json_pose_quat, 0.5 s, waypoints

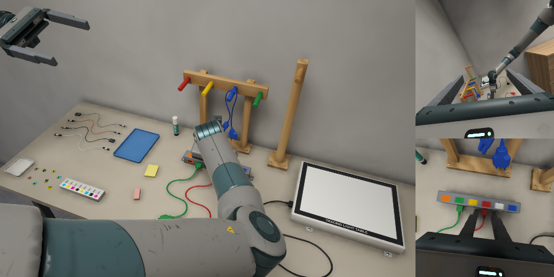R 719 -266 834, 37 3 -93, 7 -100 -1, 38. L 602 101 1263, 7 -100 -7, -96 -5 -26, 128. Camera 114 -499 1571, 67 30 -67, 41 -91 0
{"right": {"position": [0.719, -0.266, 0.834], "rotation": [0.011, -0.981, -0.032, -0.190], "gripper": 0.038}, "left": {"position": [0.602, 0.101, 1.263], "rotation": [0.396, 0.464, -0.566, 0.555], "gripper": 0.128}}

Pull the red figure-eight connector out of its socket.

{"right": {"position": [0.722, -0.266, 0.824], "rotation": [0.010, -0.981, -0.031, -0.192]}, "left": {"position": [0.601, 0.101, 1.263], "rotation": [0.396, 0.463, -0.566, 0.555]}}
